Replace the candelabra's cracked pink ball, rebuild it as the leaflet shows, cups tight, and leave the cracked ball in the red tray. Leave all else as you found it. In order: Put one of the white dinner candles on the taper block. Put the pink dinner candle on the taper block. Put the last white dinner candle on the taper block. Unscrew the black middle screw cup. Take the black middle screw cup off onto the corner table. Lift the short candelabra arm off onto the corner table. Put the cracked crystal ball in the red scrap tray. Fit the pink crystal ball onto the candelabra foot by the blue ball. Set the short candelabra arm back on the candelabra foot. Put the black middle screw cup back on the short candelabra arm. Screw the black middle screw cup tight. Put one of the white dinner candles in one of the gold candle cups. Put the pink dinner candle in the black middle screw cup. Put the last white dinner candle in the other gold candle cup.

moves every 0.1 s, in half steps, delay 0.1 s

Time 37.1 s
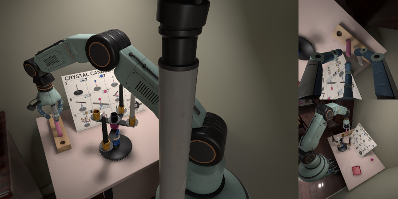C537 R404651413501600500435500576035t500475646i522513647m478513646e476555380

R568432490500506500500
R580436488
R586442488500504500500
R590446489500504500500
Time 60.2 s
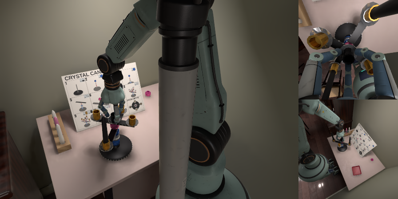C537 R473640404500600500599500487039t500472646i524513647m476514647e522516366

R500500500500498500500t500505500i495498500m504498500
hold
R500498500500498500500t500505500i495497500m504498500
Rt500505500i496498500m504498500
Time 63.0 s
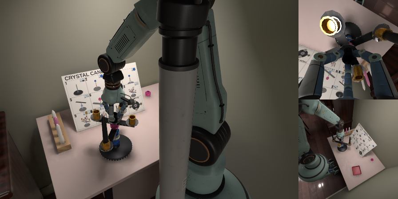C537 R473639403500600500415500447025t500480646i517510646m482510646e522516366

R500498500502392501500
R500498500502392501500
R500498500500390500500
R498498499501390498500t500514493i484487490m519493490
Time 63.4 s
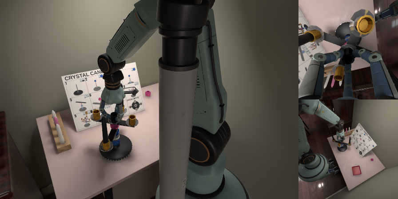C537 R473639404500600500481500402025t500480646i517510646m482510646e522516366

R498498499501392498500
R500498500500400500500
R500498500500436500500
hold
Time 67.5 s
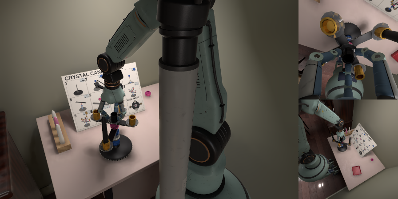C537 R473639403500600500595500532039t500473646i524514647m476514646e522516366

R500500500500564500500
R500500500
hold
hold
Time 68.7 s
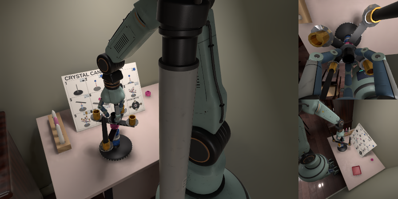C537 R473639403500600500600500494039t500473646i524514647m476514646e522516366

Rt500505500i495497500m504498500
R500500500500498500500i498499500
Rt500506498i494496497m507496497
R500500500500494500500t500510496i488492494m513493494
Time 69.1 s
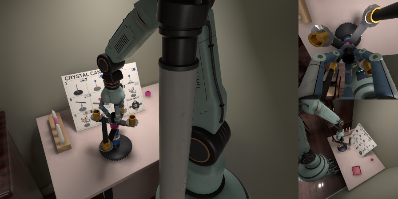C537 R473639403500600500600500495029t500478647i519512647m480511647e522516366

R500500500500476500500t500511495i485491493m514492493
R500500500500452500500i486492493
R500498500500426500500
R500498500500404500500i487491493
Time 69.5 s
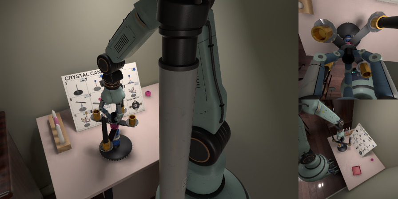C537 R473639404500600500598500521025t500480646i517511646m482510646e522516366

R500498500500396500500t500511495i486490492m515492492
R500498500500394500500t500513494i484489491m517491491
R500498500501394498500t500514494i482488490m519490490
R500498500501394498500t500515493i482488489
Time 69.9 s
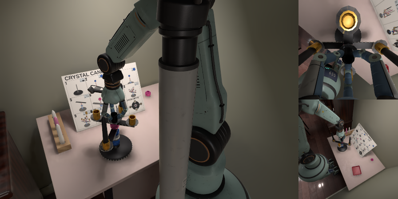C537 R473639404500600500555500584024t500480646i517511646m482510646e522516366

R500498500500392500500
R500498500500392500500
R500498500500394500500
R500498500500392500500
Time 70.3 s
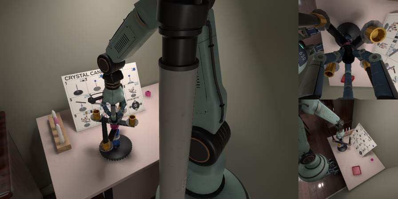C537 R473639403500600500478500597024t500480646i517510646m482510646e522516366

R500498500501392498500
R500498500501392498500
R500498500500394500500
R500498500500394500500
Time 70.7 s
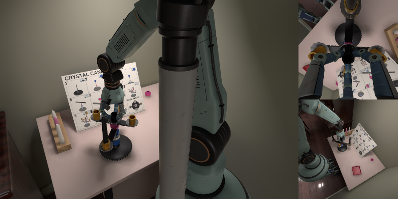C537 R473639404500600500414500551024t500480646i517510646m482510646e522516366

R500498500502392501500
R500498500502394501500
R500498500501392498500
R498498499501394498500
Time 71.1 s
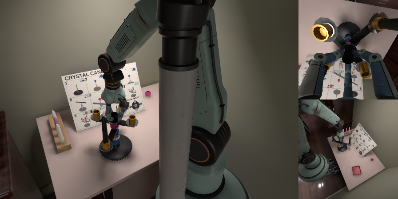C537 R473639404499600500404499473024t500480646i517510646m482510646e523516366

R500498500501392498500
R500498500500394500500
R500498500500392500500
R500498500502394501500
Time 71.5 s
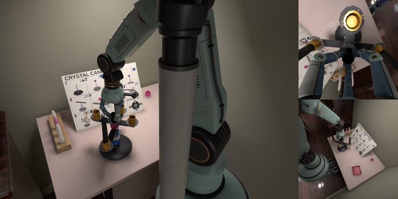C537 R473639404500600499453499412024t500480646i518510646m483510646e522516366

R500498500502390501500
R500498500501394498500
R500498500501394498500
R500498500500402500500
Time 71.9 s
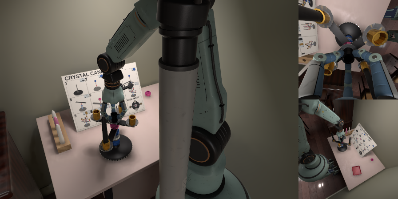C537 R473639404500600500532500405024t500480646i518510646m483510646e522516366

R500498500500438500500
R500498500500476500500
hold
hold
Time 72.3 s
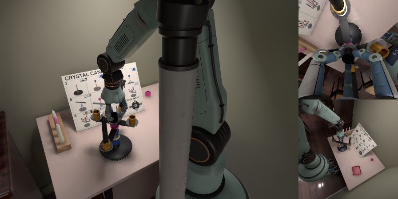C537 R473639404500600500565500424024t500480646i518510646m482510646e522516366

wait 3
R500496500
hold
hold
Rt500508497i491494496m510495496
R500496500500504500500t500499500i499500500m501500500
R500496500500516500500t500498500i502501500m498501500
R500498500500534500500t500496500i503502500m497502500
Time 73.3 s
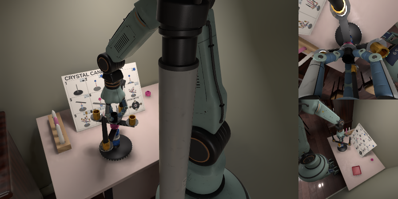C537 R473639404500600500564500423026t500479646i518511646m482510646e522516366

R500500500500564500500t500495500i504503500m495502500
R500500500500590500500i504503500m495502500
R500500500500604500500t500497500m497502500
R500500500499608502500
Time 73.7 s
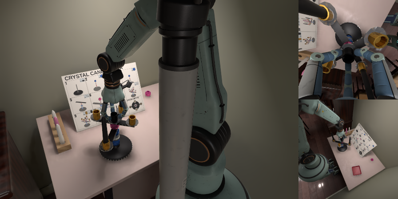C537 R473638404500600500524500403036t500474646i522513647m477513646e523516366

R500500500499606502500i501500500
R500500500500604500500
R500500500500606500500
R500500500500606500500
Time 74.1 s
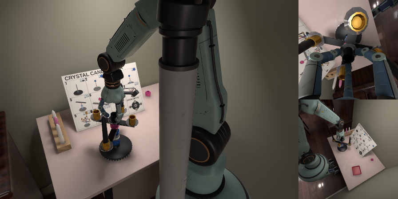C537 R473638404500600500447500415039t500472646i524514646m476514646e523516366

R500500500499606502500
R500500500499604502500
R500500500497608501500
R500500500498608499500
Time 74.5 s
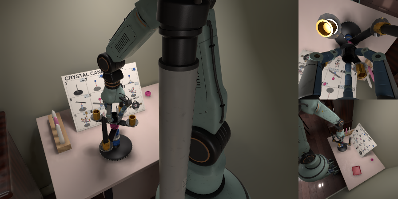C537 R473638404500600500402500478039t500472646i524514646m476514646e523516365

R500500500500606500500
R500500500499604502500
R500500500499604502500
R500500500500606500500
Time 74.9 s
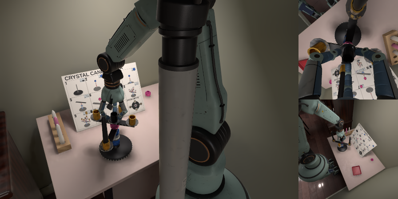C537 R473638404500600500417500556039t500472646i524514646m476514646e523516366

R500500500500608500500
R500500500499606502500
R500500500499606502500
R500500500500604500500
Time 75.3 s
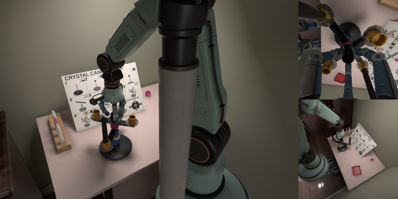C537 R473638404500600500482500598039t500472646i524514646m476514646e523516366

R500500500500606500500
R500500500499604502500
R500500500499606502500
R500500500500606500500
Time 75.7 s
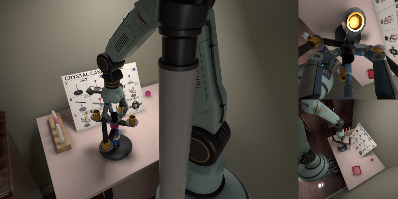C537 R473638404500600500557500582039t500472646i524514646m476514646e523516366

R500500500500604500500
R500500500499598502500
R500500500499562502500
R500500500500522500500
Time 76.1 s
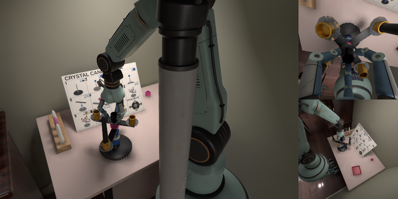C537 R473639404500600500598500518039t500472646i524514646m476514646e523516366

hold
hold
hold
hold
hold
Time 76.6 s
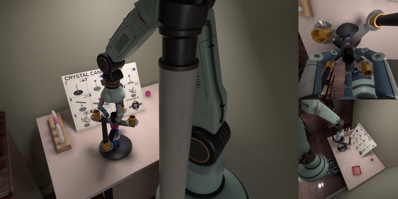C537 R473639404500600500600500508039t500472646i524514646m476514646e523516366

R501502498
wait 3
Rt500504500i496498500m504497500
hold
R500500500500498500500t500504500i496498500
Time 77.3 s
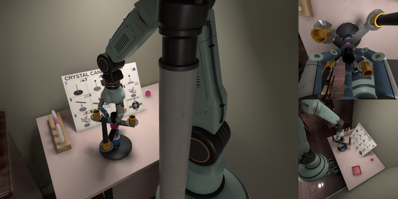C537 R473639403500600500600500508038t500473646i524513646m477514646e523516366

Rt500504500i496498500m504498500
Rt500504500i496498500
R500500500500496500500t500503499i495497498m505497498
R500500500500476500500t500507497i489494495m511494495
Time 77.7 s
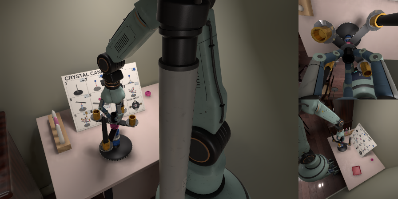C537 R473639403500600500600500509028t500478647i519511647m481511647e523516366

R500500500500452500500t500510495i486492492m514492492
R500498500500426500500i487491493m514493493
R500498500501408498500m513494494
R500498500501400498500i487491493m514493493
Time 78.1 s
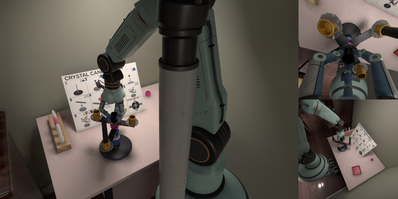C537 R473639403500600500591500542025t500480646i518511646m482509646e523516366

R500498500500398500500t500511495i485490492m516492492
R500498500500398500500t500513494i483489490m518491490
R500498500500398500500i482488490m519491490
R500498500500398500500
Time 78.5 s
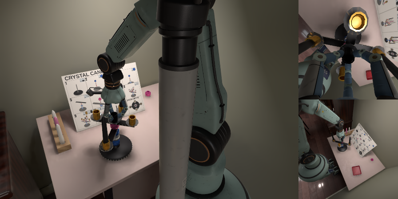C537 R473639403500600500536500593024t500480646i518511646m482509646e523516366

R500496500500398500500
R498496499501396498500
R498498499501398498500
R500496500500398500500
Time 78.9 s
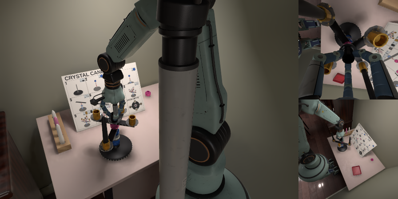C537 R473639404500600500461500592024t500480646i517510646m482509646e523516366

R500496500500398500500
R500498500500396500500
R500496500500398500500
R500496500502398501500
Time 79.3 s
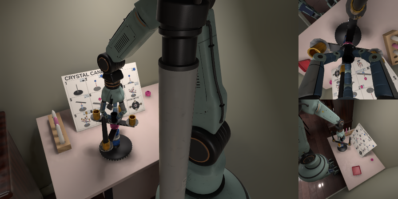C537 R473639404500600500408500539024t500480646i517510646m482509646e523516366

R501496498503398499500
R501496498501396498500
R500496500501396498500
R500496500500398500500
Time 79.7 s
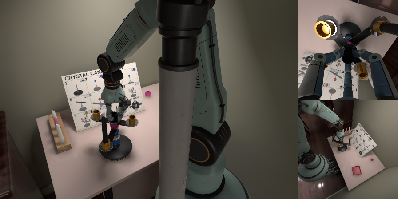C537 R473639404500600500407500464024t500480646i517510646m482509646e523516366

R500496500500398500500
R500496500500396500500
R500496500503398499500
R500496500503396499500
